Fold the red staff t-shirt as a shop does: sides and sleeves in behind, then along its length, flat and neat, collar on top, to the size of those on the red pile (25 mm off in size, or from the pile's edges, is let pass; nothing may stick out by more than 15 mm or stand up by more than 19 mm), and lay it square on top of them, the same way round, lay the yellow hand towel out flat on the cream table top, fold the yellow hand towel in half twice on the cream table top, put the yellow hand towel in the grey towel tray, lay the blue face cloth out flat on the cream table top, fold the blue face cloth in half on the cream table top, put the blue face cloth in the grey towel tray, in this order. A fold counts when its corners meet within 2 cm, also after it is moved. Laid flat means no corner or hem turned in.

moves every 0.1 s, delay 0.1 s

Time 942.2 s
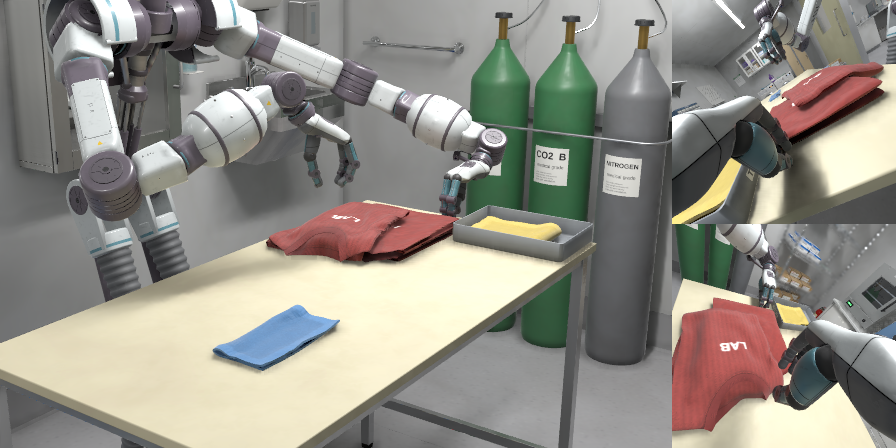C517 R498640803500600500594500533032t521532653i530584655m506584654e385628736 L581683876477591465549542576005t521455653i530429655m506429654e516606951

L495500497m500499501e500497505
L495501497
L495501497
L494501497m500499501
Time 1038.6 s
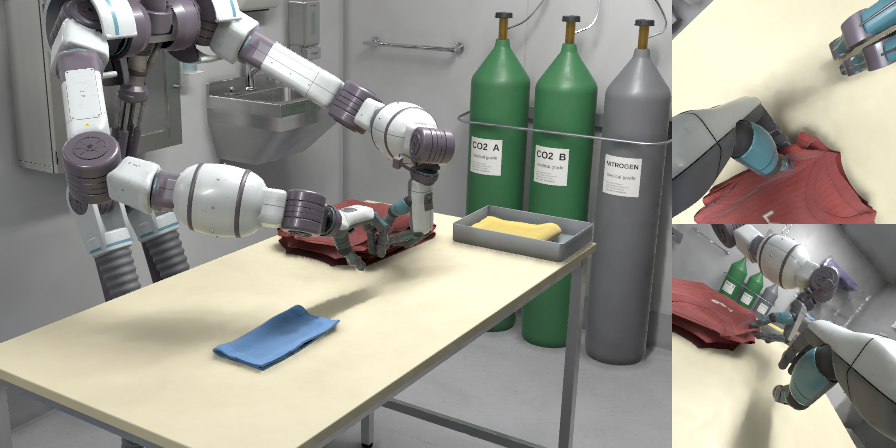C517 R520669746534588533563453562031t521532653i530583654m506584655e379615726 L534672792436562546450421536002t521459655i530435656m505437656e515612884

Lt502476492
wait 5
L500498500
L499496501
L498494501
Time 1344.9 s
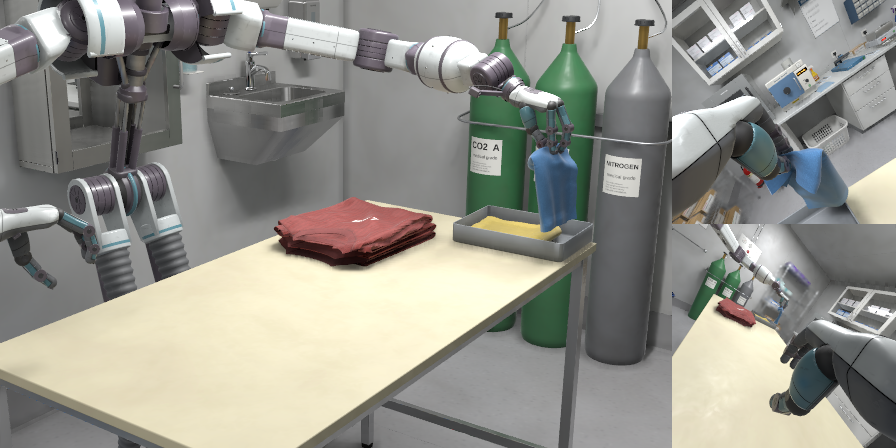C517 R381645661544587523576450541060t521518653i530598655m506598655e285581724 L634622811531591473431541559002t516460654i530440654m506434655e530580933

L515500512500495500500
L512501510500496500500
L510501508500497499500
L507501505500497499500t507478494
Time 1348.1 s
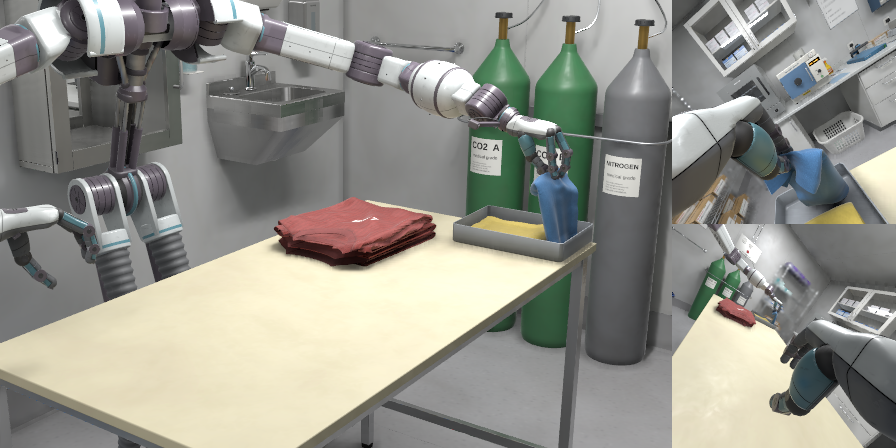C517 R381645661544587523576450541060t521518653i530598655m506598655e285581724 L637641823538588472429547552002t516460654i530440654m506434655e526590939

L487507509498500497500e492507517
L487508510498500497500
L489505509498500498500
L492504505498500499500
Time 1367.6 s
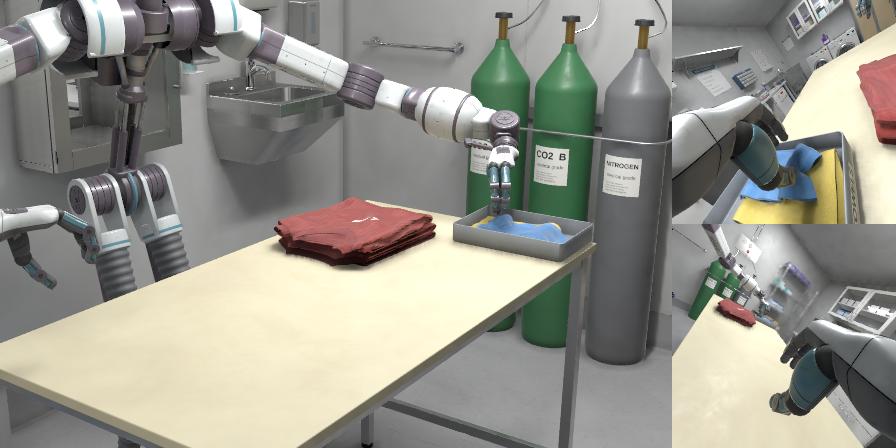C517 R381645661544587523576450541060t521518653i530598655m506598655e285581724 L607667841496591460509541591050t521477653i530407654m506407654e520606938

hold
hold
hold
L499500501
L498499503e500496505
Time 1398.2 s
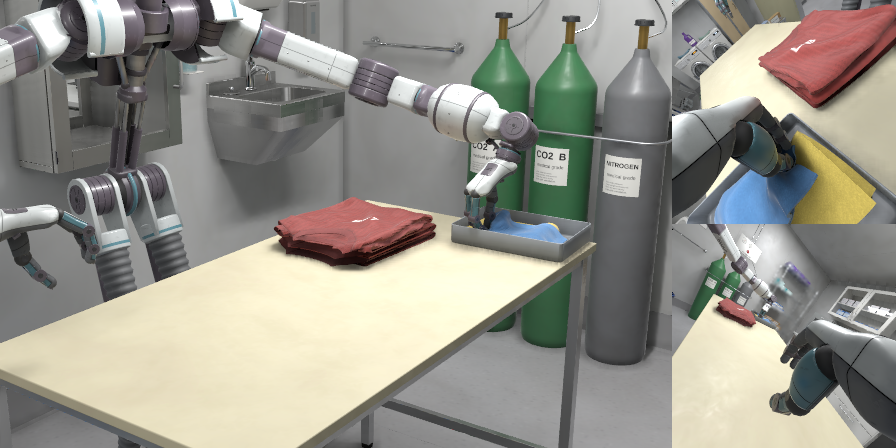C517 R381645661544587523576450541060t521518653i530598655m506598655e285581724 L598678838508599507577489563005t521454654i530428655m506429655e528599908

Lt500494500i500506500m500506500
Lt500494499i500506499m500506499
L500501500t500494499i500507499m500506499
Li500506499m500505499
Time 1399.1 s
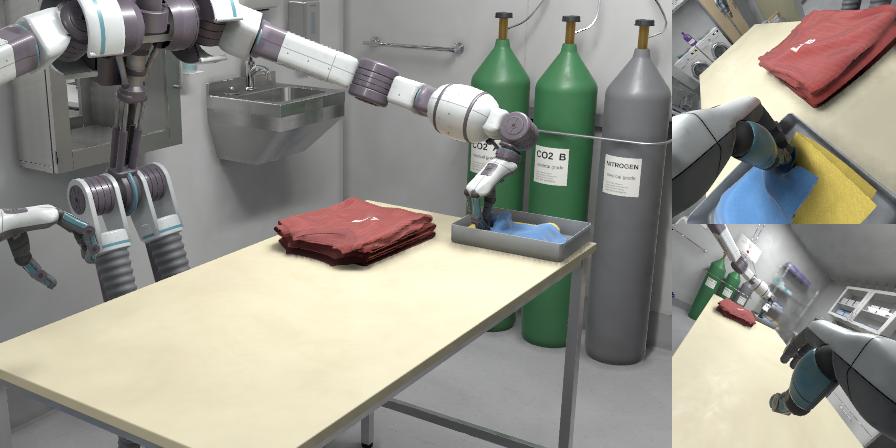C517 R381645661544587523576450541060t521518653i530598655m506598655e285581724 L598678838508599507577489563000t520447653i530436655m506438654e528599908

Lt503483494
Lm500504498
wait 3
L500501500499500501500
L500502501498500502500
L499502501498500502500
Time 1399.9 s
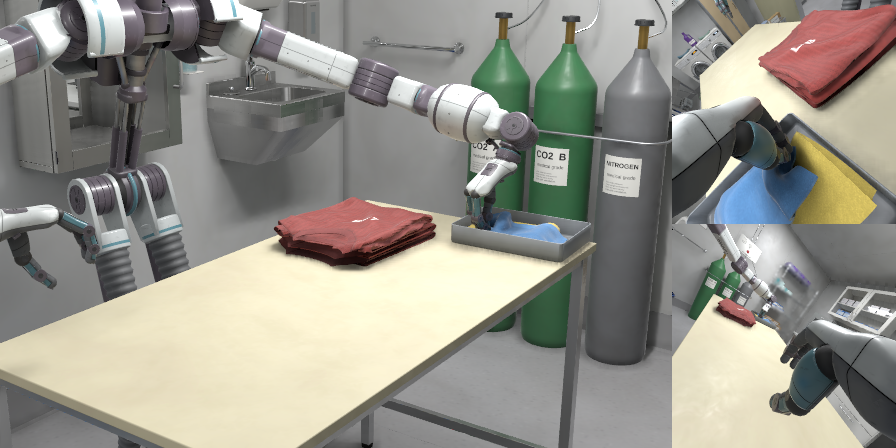C517 R381645661544587523576450541060t521518653i530598655m506598655e285581724 L598678838507599507577490563000t520446653i530435655m506439654e528599908

L497501501498500502500
L495501502
L494501502499500502500
L495501502499500502500
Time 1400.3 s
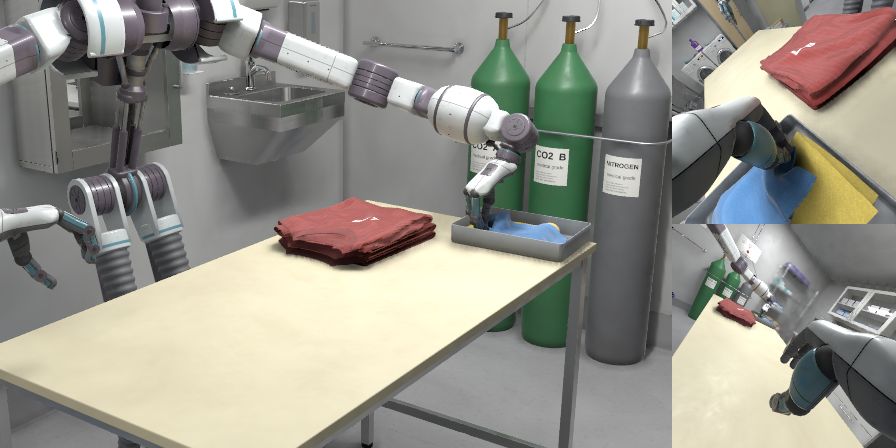C517 R381645661544587523576450541060t521518653i530598655m506598655e285581724 L596679838505600504577494563000t520446653i530435655m506439654e528600909

L495501502498500502500
L495501502
L495500502499500502500
L494500501499500502500
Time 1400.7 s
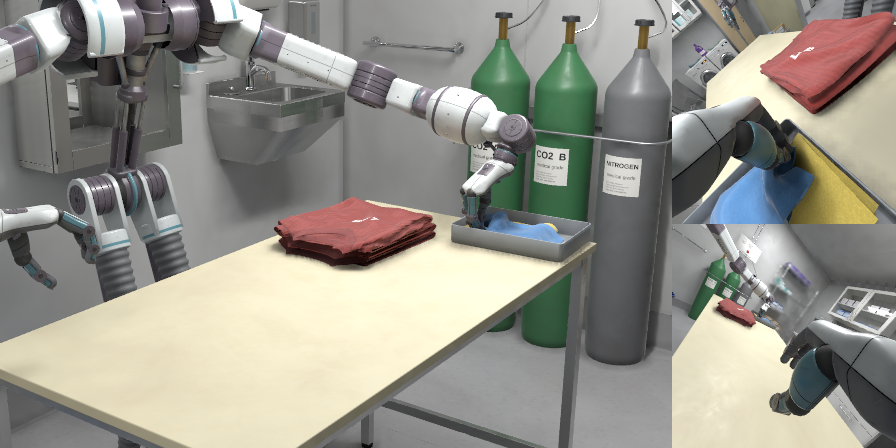C517 R381645661544587523576450541060t521518653i530598655m506598655e285581724 L594679839503600502577497563000t520446653i530435655m506439654e527601911

L494501501499500502500
L496501501499500501500
hold
hold
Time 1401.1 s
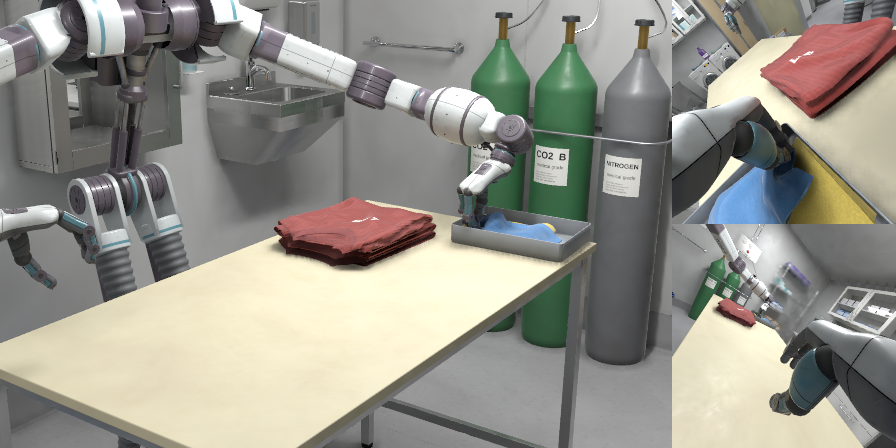C517 R381645661544587523576450541060t521518653i530598655m506598655e285581724 L592679839500600501577499563000t520446653i530435655m506439654e527602913

hold
L500498500t503485494m500503498
L500495500499500501500t502496497i500503498m500495500
L500492500t502512500i500488501m500486501
L501491501t502515501i500486501m500481503
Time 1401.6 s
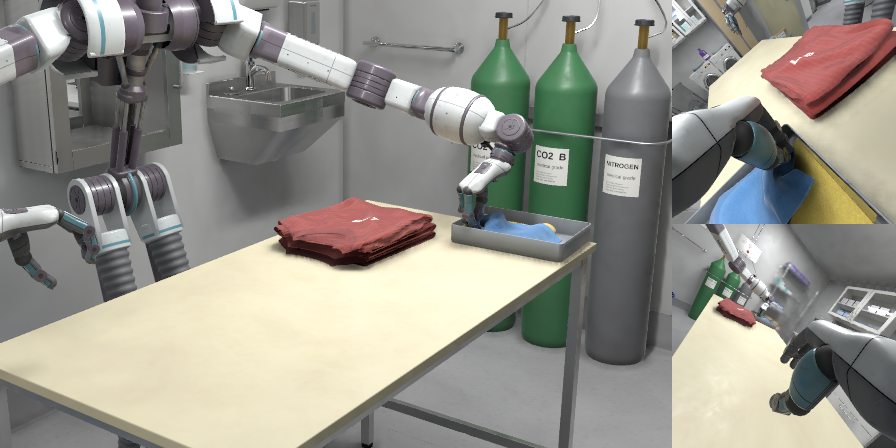C517 R381645661544587523576450541060t521518653i530598655m506598655e285581724 L592678839500600500578500563000t520446653i530434655m505439653e527602914

L501487501t501517501m500487500
L501484501500499500500t500513500i500491499m500490499
L505479503500497500500i500495499m500495499e504489507
L510477506500495501500t500504500e504487506
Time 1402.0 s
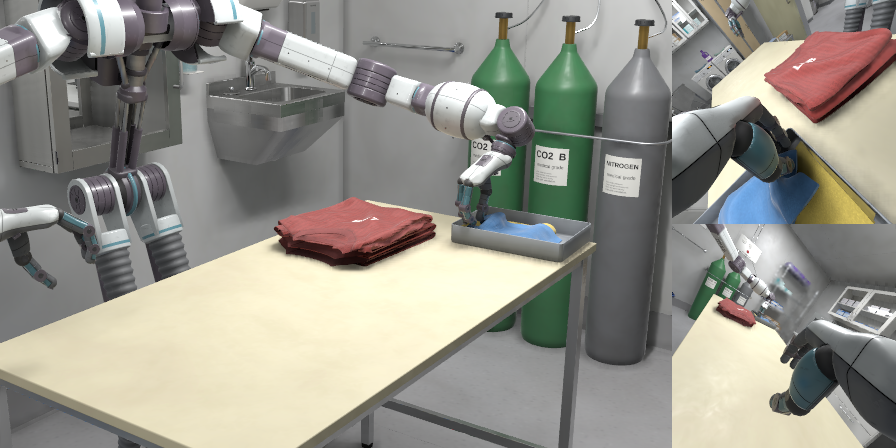C517 R381645661544587523576450541060t521518653i530598655m506598655e285581724 L592672840500600499577501564023t522464653i530420655m506420654e527600916

L513482509500494501500
L513492510500494501500
L515495510499494500500
L516496510499493500500
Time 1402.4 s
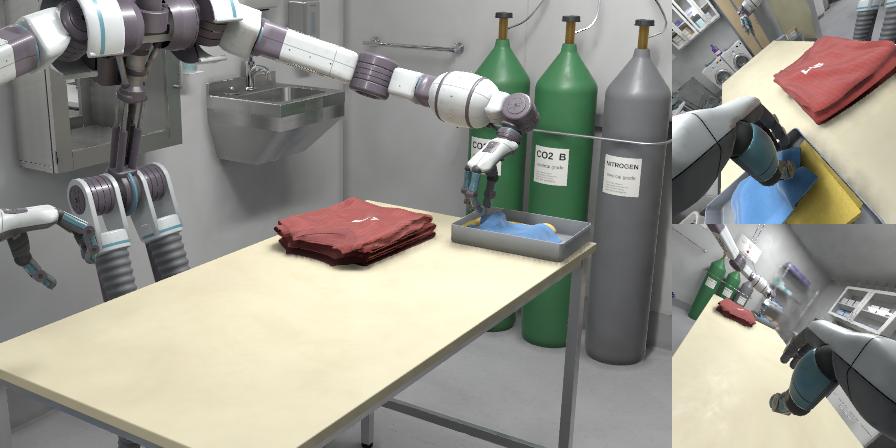C517 R381645661544587523576450541060t521518653i530598655m506598655e285581724 L598665843499600499571502571030t521468653i530417655m505417654e529596918

L515498511500493500500
L514499511500494500500
L514500510500494500500
L514501509500494500500
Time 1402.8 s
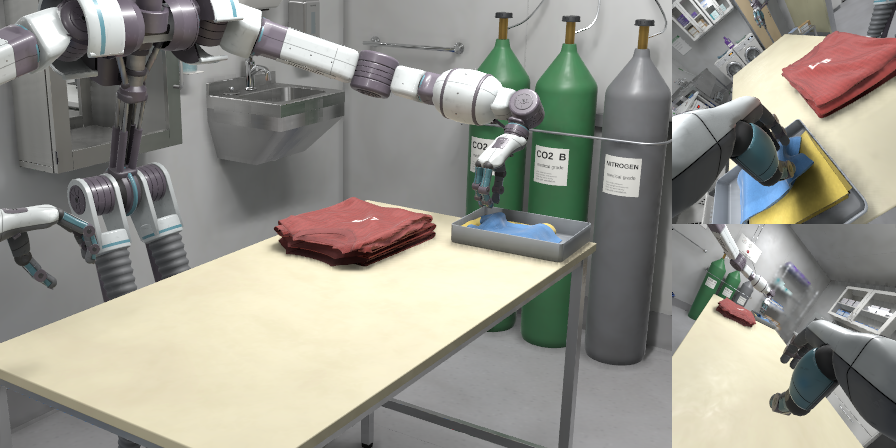C517 R381645661544587523576450541060t521518653i530598655m506598655e285581724 L603664848498600498564502576030t521468653i530417655m505417654e529595917

L514501509500494500500
L515501510499494500500
L514502510499495500500
L512503509500496500500
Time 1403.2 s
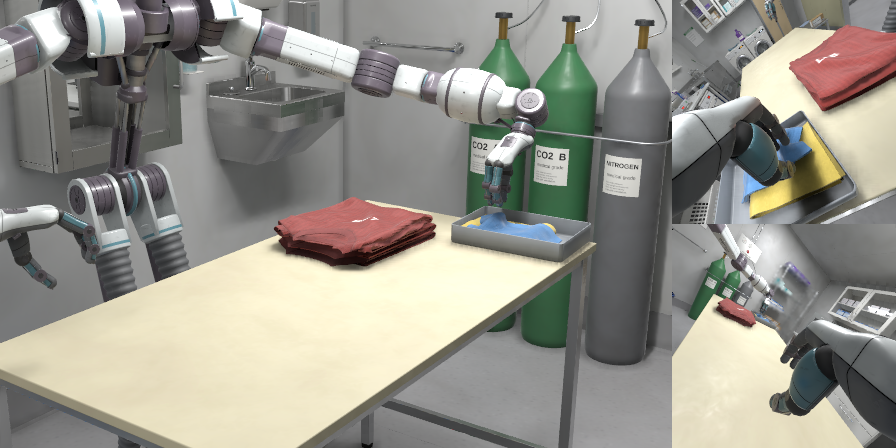C517 R381645661544587523576450541060t521518653i530598655m506598655e285581724 L609664852498600497557504582030t521468653i530417655m505417654e530594914

L508502506500497500500
L506501503500497500500
hold
hold
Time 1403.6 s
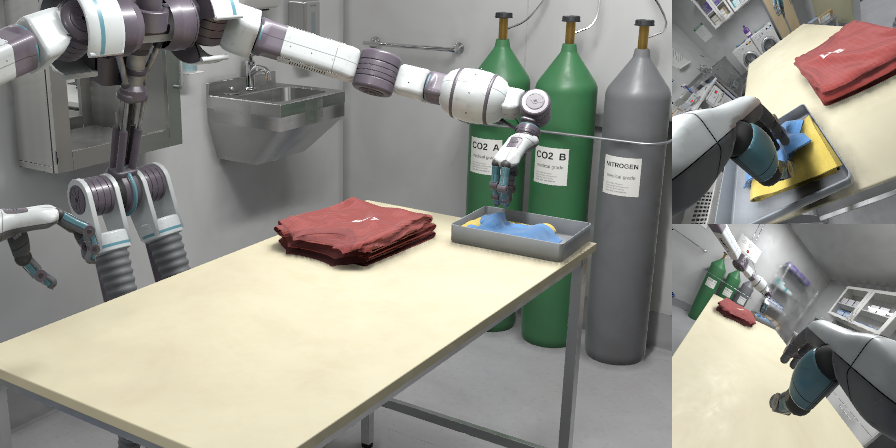C517 R381645661544587523576450541060t521518653i530598655m506598655e285581724 L613665855497600496553505585030t521468653i530417655m505417654e530593911

hold
L500499500500499500500t500501500i500498500m500498500
L500499499500497500500t500505500i500495500m500494500
L499498498501495499500t500507500i500493500m500493500
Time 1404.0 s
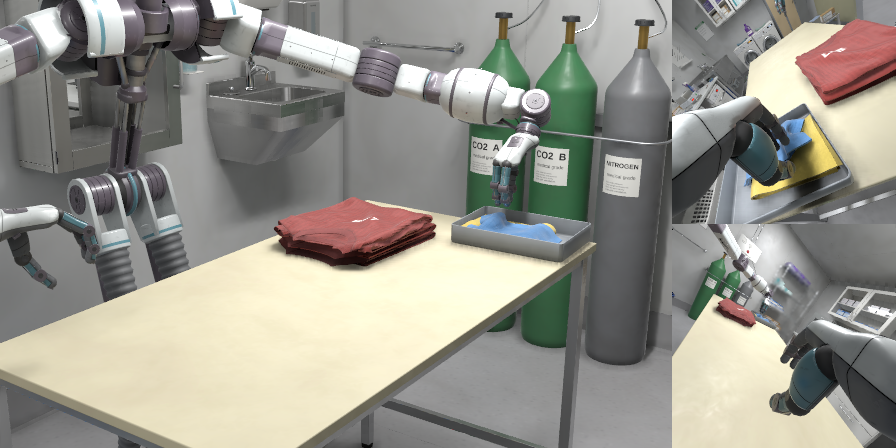C517 R381645661544587523576450541060t521518653i530598655m506598655e285581724 L614665855497600497552504586031t521468653i530416655m505417654e530593911

L498497497501492499500t500505500i500495500
L498496496500490500500e497501524
L498496495499488500500
L498496494500486500500
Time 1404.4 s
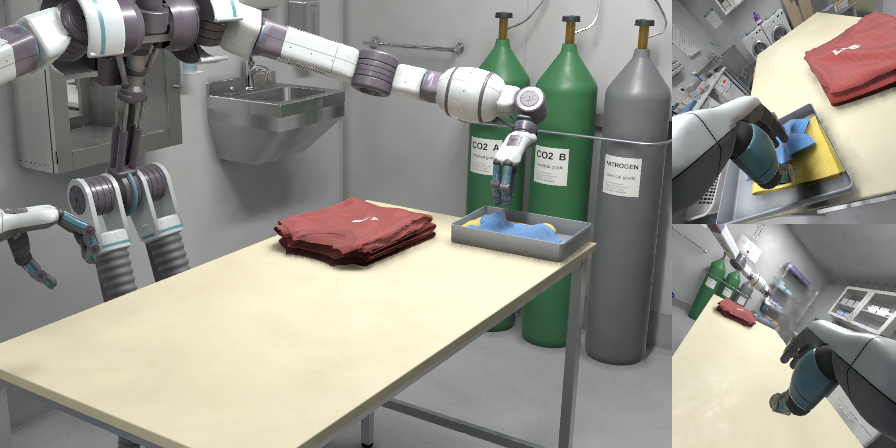C517 R381645661544587523576450541060t521518653i530598655m506598655e285581724 L613664853498600498542503591043t521474653i530410655m505410654e529594919

L497496494500485500500
L498495494500484499500
L497496493500484499500
L497496493500484499500
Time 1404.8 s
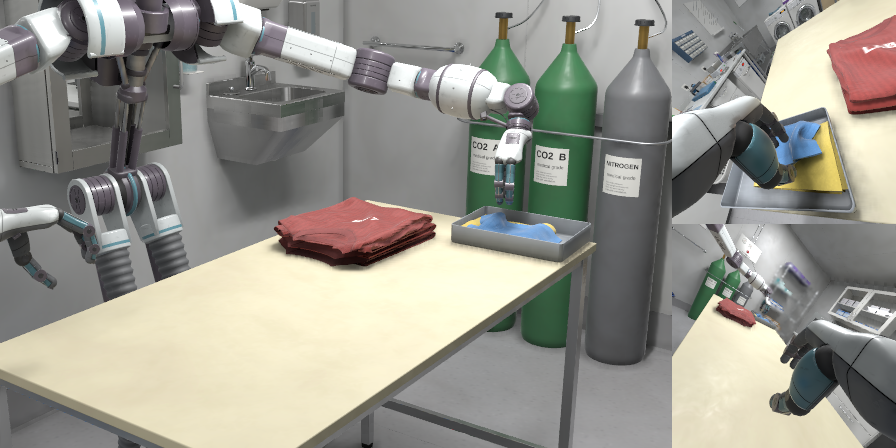C517 R381645661544587523576450541060t521518653i530598655m506598655e285581724 L612662850500600499518501598043t521474653i530410655m505410654e526594933

L497497493500484500500
L497497493499484500500
L498498493499484499500
L498499494499485499500
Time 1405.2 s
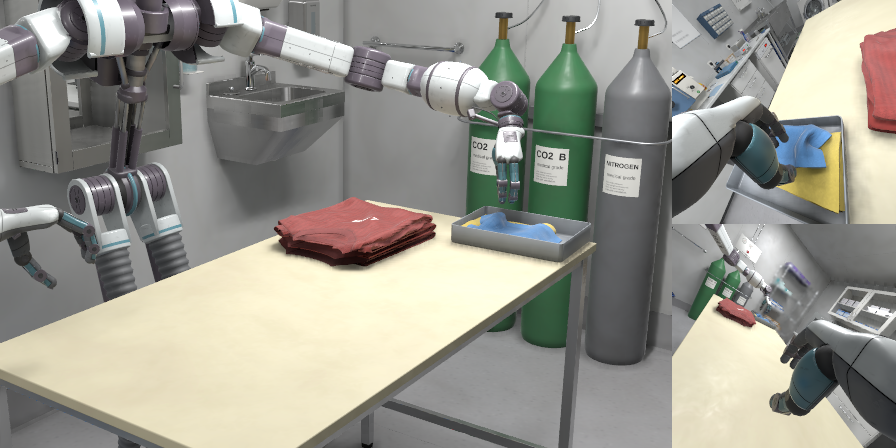C517 R381645661544587523576450541060t521518653i530598655m506598655e285581724 L611660847500600499496501600044t521474653i530410655m505410654e525594939

L497500494500485500500e497493514
L498500494500485500500
L498500494500484500500
L497502494500484500500
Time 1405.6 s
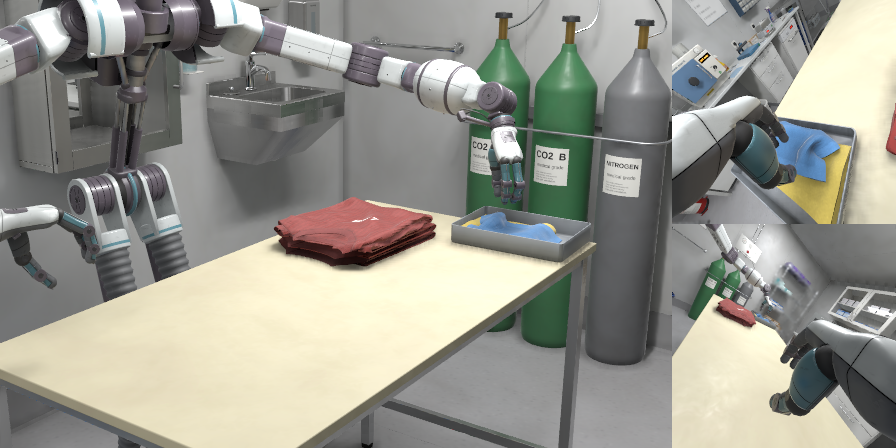C517 R381645661544587523576450541060t521518653i530598655m506598655e285581724 L611660845501600499473501596044t521474653i530410655m505410654e523592945

L497502494500484499500
L497502494500483499500
L497502493500483500500
L498501493500483500500
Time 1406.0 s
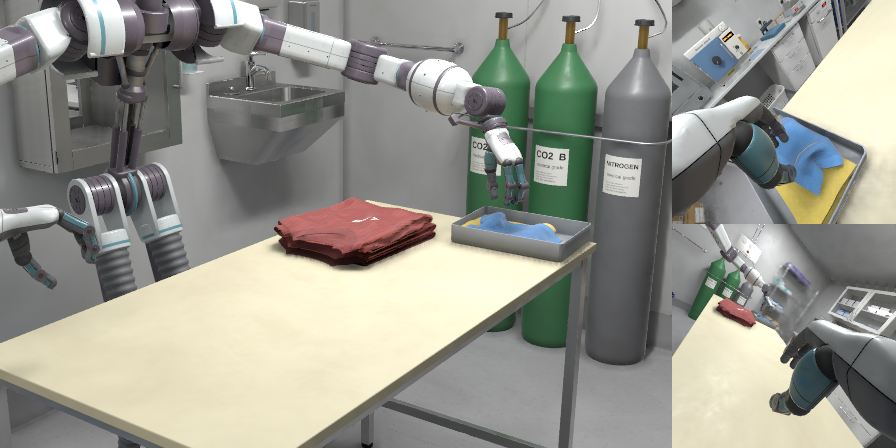C517 R381645661544587523576450541060t521518653i530598655m506598655e285581724 L609661842501600500450501587044t521474653i530410655m505410654e522590948

L498502494500484500500
L498503494500485500500
L498502494500486500500
L498502495500487500500e501499497
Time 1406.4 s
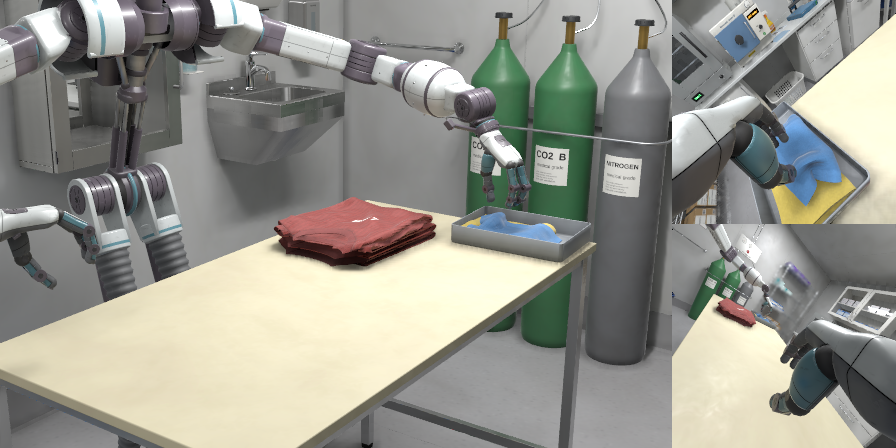C517 R381645661544587523576450541060t521518653i530598655m506598655e285581724 L608662839500600500431500572044t521474653i530410655m505410654e522591949

L498501496500489500500
L499500497501493500500
L499502498501496500500
hold
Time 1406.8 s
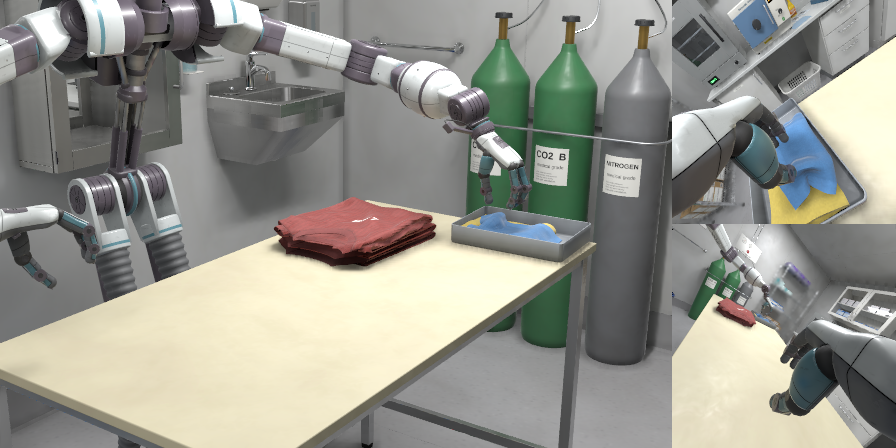C517 R381645661544587523576450541060t521518653i530598655m506598655e285581724 L608662838500600500420500560044t521474653i530410655m505410654e523591947

hold
hold
L499502500500501500500t500497500i500504500m500503500
L497504500500504500500t500495500i500505500m500504500
L496506499500507500500t500496500m500504500
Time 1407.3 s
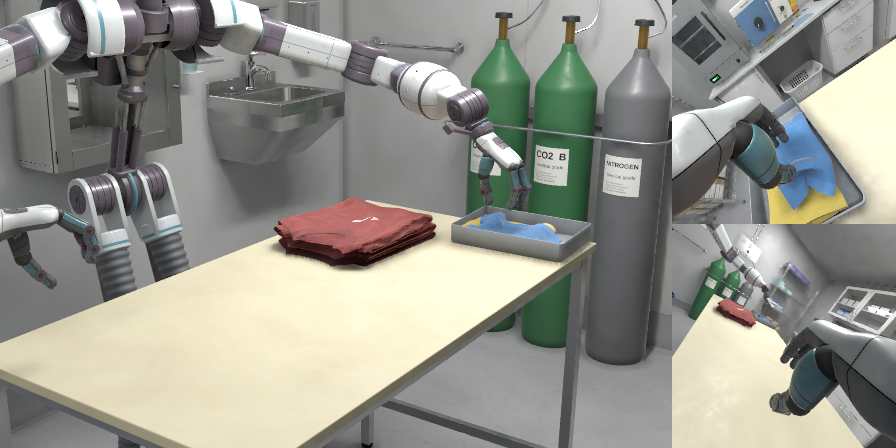C517 R381645661544587523576450541060t521518653i530598655m506598655e285581724 L608663837500600500419500559042t521473653i530411655m505410654e523591947

L495507499500509500500t500496500m500501500
L494508498500511500500t500501500
L493509499499511500500t500499500i500502500m500501500
L493509499499511501500t500501500i500501500
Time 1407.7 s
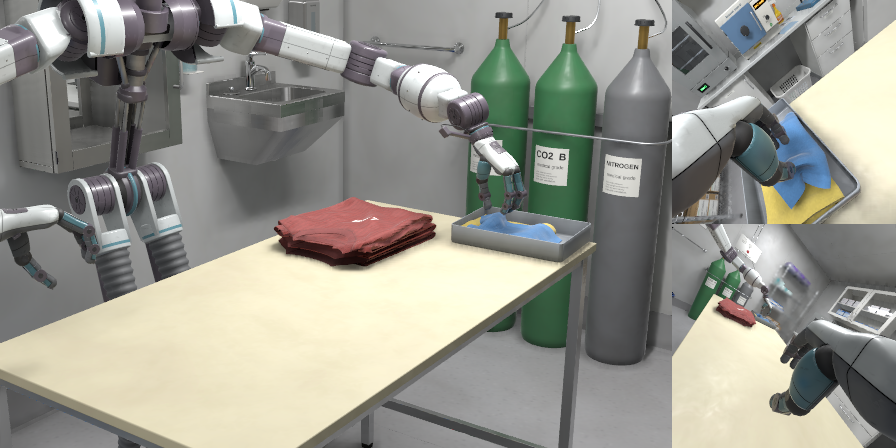C517 R381645661544587523576450541060t521518653i530598655m506598655e285581724 L605666837501600501428500569034t521469653i530415655m505414654e522591948

L494508499500510501500
L496506498500508500500i500499500
L497504499500505500500
L499502500
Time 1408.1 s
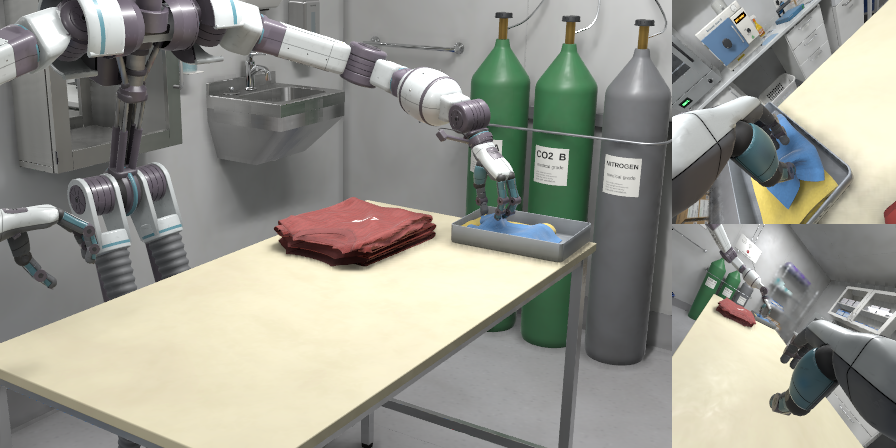C517 R381645661544587523576450541060t521518653i530598655m506598655e285581724 L603669836500600500439500579034t521470653i530415655m506415654e522592948

hold
L500500500
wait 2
L500503500500501500500
L499505500
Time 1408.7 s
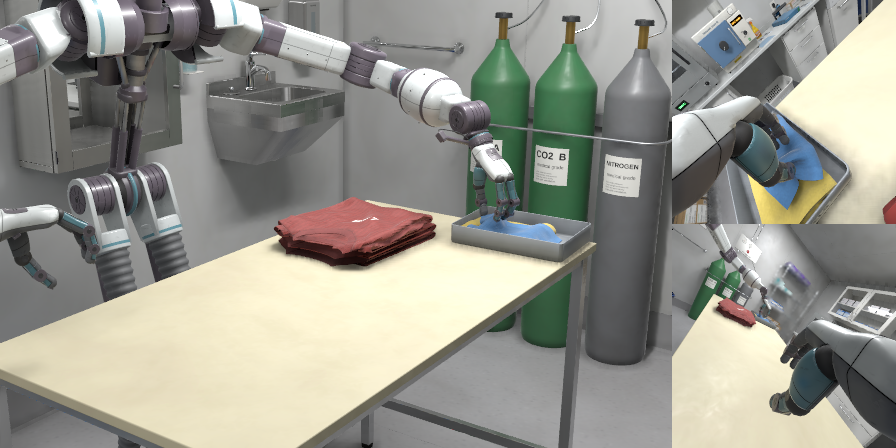C517 R381645661544587523576450541060t521518653i530598655m506598655e285581724 L603669836500600500440500580034t521470653i530415655m506415654e522593947

L499506500
L500505500
L500506500
L500506500
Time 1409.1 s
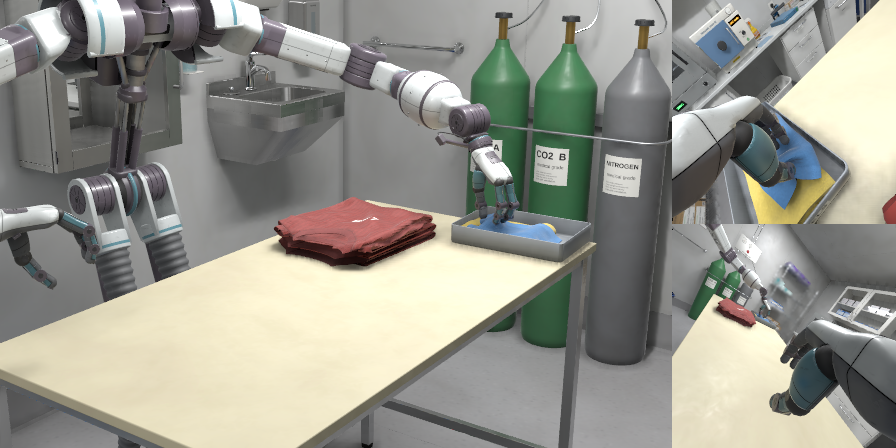C517 R381645661544587523576450541060t521518653i530598655m506598655e285581724 L602672836500600500441500581034t521470653i530415655m506415654e522594947

L500506500
L500505500
L499505500
L499506500
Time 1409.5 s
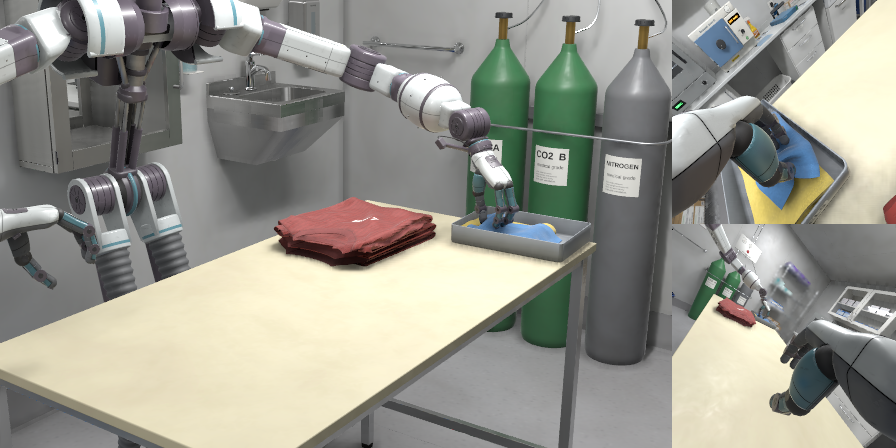C517 R381645661544587523576450541060t521518653i530598655m506598655e285581724 L602674836500600500441500581034t521470653i530415655m506415654e522595947

L500506500
L500506500
L500505499
L500504500
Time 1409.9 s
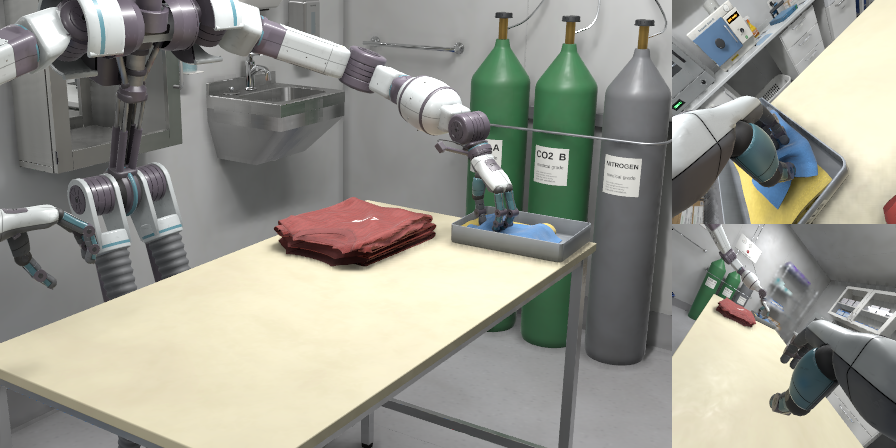C517 R381645661544587523576450541060t521518653i530598655m506598655e285581724 L602677836500600500441500581034t521470653i530415655m506415654e521596946

L500503500
L500502500
hold
Lm500500501
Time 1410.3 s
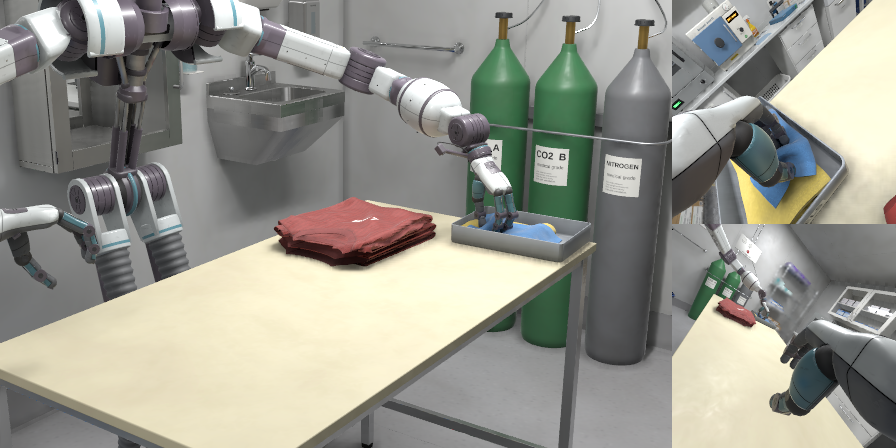C517 R381645661544587523576450541060t521518653i530598655m506598655e285581724 L602678836500600500441500581034t521470653i530415655m506415655e521596946

Lt500499500
Li500502500
L500501500499500501500t500496500i500505500m500504500
Lt500496500i500505500m500506500
Lt500496500i500506500m500506500
Lt500496500i500506500m500506500
L500500500t500496500i500506500m500506500
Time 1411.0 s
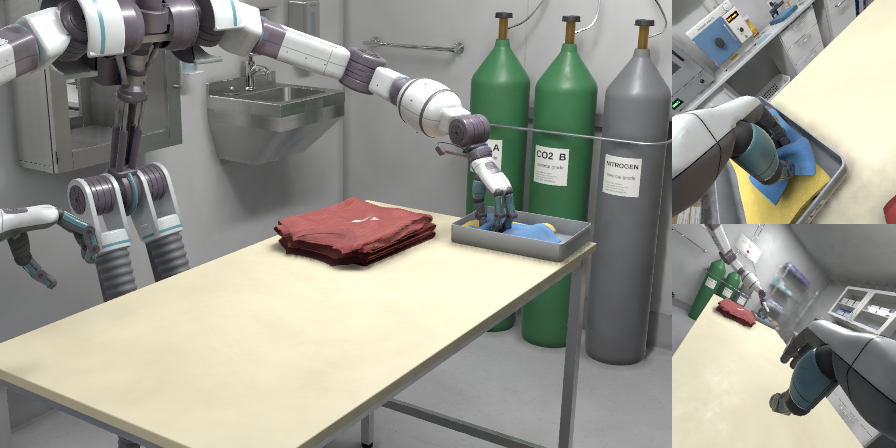C517 R381645661544587523576450541060t521518653i530598655m506598655e285581724 L602678836500600499441500581025t521466653i530420655m506420655e521596946

Lt500496500i500506499m500506499
Lt500495500i500507499m500507499
Lt500495500i500506500m500506500
Lt500494500i500505500m500506500
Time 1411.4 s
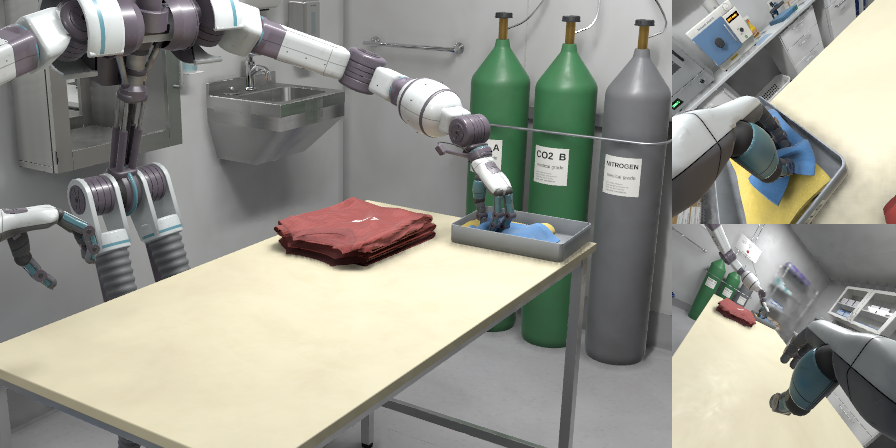C517 R381645661544587523576450541060t521518653i530598655m506598655e285581724 L602678836500600499441500581016t521463654i530427655m505426655e521596946

Lt500493499i500506499m500507499
Lt500497499i500507499m501508499
Lt500498499i500507500m501503499
Lt500492498i500504499m501503498
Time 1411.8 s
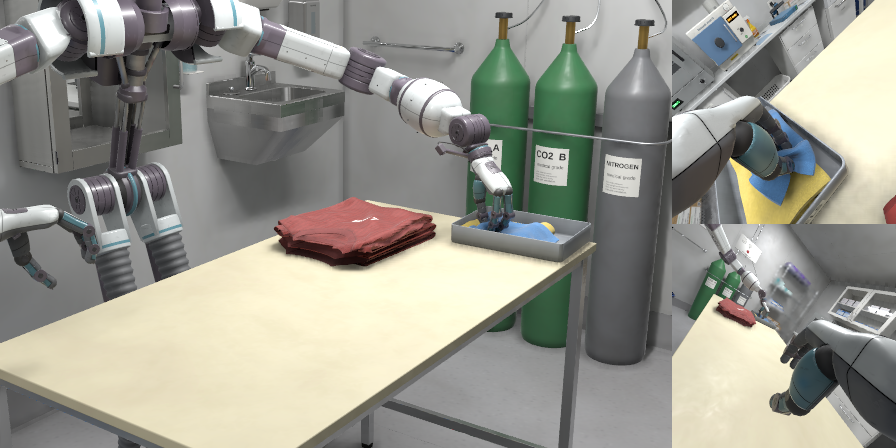C517 R381645661544587523576450541060t521518653i530598655m506598655e285581724 L602678836500600499441500581011t522463654i530431655m505431656e521596946

Lt501484496i499507496m500505497
Lt501478494i499510494m500508496
Lt502476493i499511494m500509496
Li500512495
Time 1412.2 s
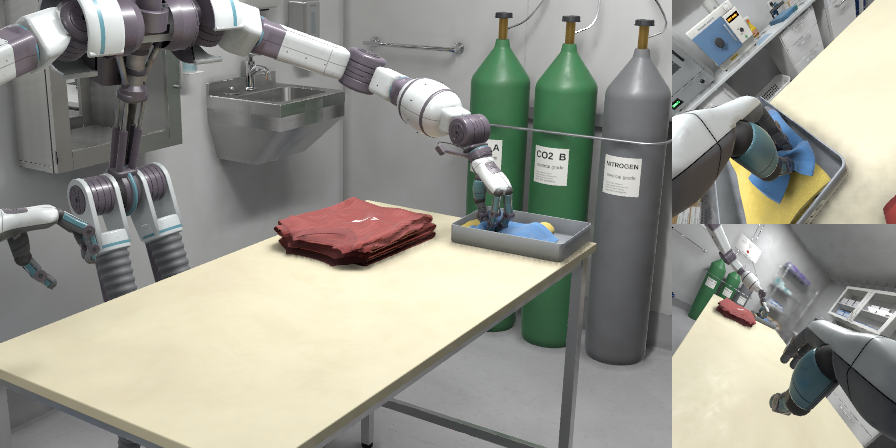C517 R381645661544587523576450541060t521518653i530598655m506598655e285581724 L602678836499600499441500581008t521461654i529432655m506431655e521596946

Lt502479494
hold
Lt502480494
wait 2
L500499500
L500496500501500499500
L500494500
L500494500
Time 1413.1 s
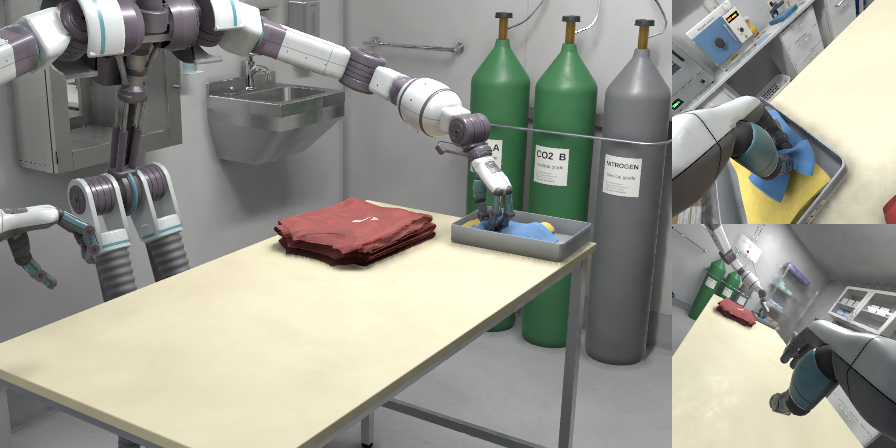C517 R381645661544587523576450541060t521518653i530598655m506598655e285581724 L602677836500600500441500581007t521459654i530432655m505431656e521596946

L501493500
L501492499
L501491499
L501492499
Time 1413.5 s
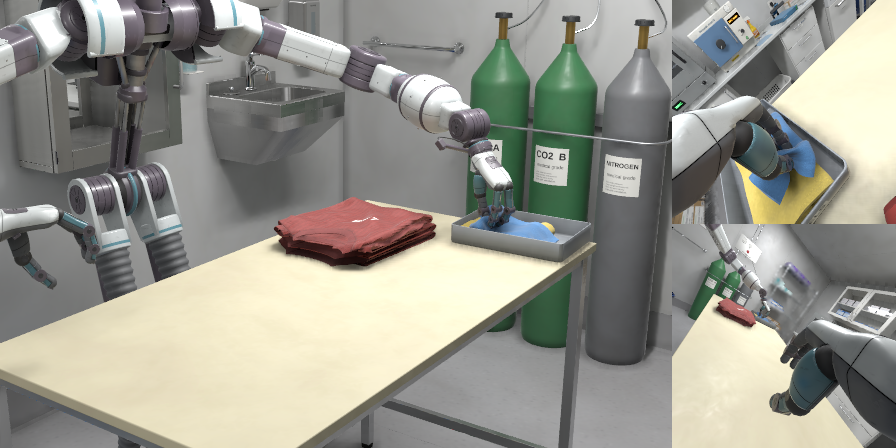C517 R381645661544587523576450541060t521518653i530598655m506598655e285581724 L602674836500600500441500581007t521459654i530432655m505431656e522595946

L501495500
hold
hold
hold
L500497500
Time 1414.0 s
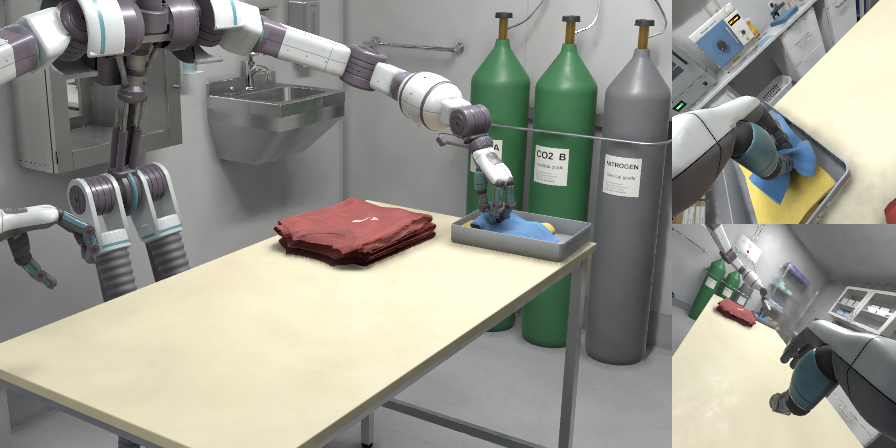C517 R381645661544587523576450541060t521518653i530598655m506598655e285581724 L603672836500600500441500581007t521459654i530432655m505431656e522594946

L501495499499499500500
L503491499499498500500e502494501
L504489499499498499500
L506485498499497499500
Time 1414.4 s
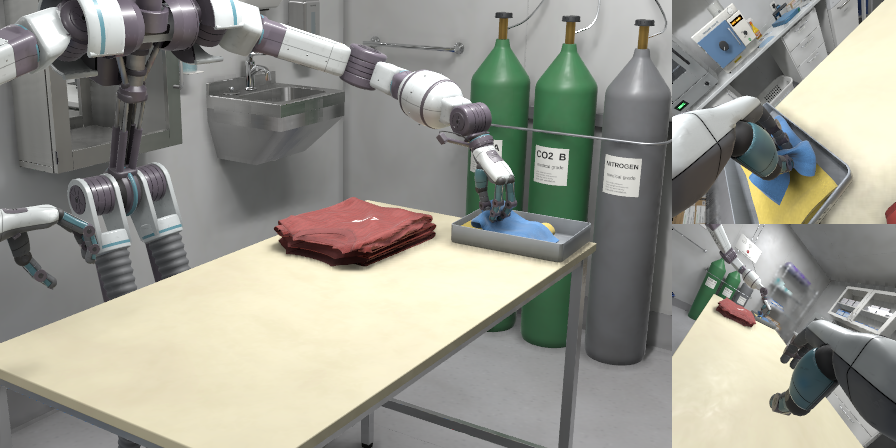C517 R381645661544587523576450541060t521518653i530598655m506598655e285581724 L603670835500600500440500580007t521459654i530432655m505431656e522593947

L506485498499497499500
L506484498498497499500
L506484498498497499500
L507485498499497499500
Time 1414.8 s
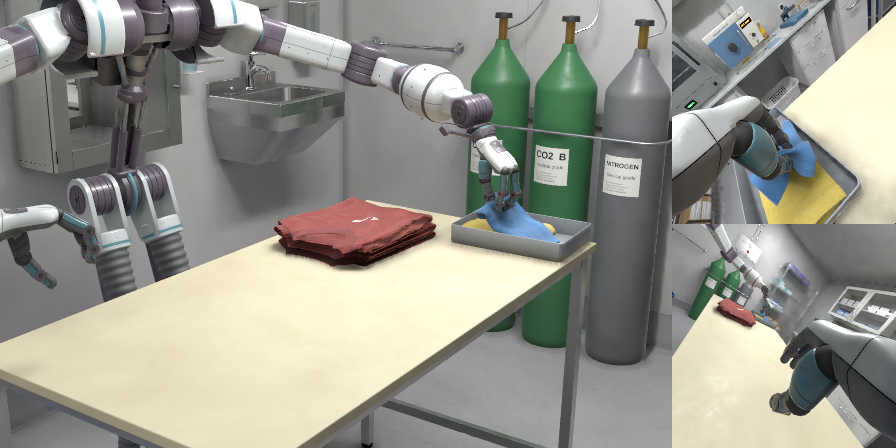C517 R381645661544587523576450541060t521518653i530598655m506598655e285581724 L606663835502600498437503577007t521459653i530432655m505431656e523591947

L507486497499497499500
L508487496498497499500
L509487496498497498500
L509486496498496498500
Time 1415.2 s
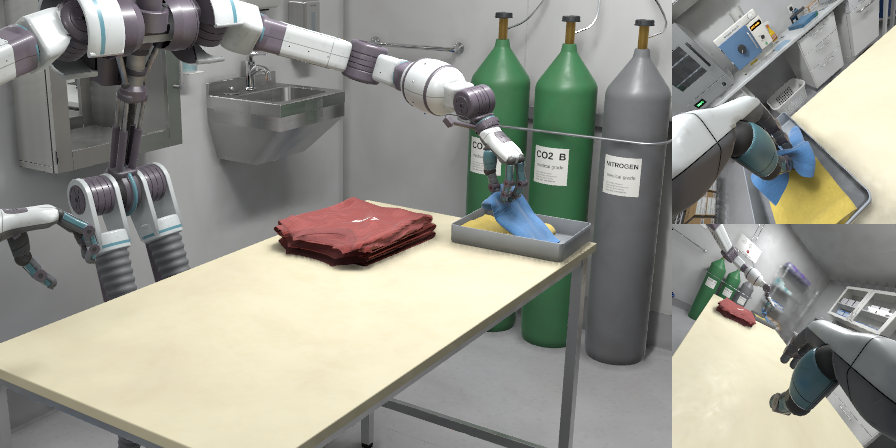C517 R381645661544587523576450541060t521518653i530598655m506598655e285581724 L609657833503600496433505574007t521459653i530432655m505431656e523590947

L509485496498496498500
L509484496498496498500
L509485496498496498500
L509486496499496497500
